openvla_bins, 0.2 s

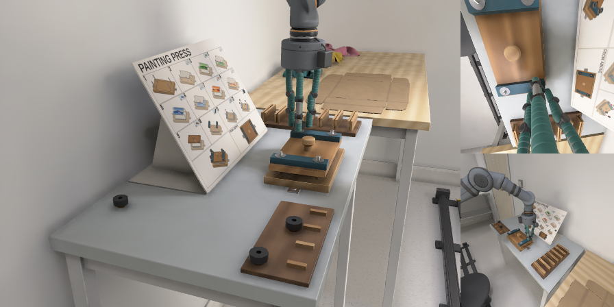R 171 -75 1072, 2 93 37, -97 11 -23, 34. Base. Camera 416, -2 -93 -37

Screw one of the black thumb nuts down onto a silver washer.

128 128 128 130 188 152 0 128 128 128
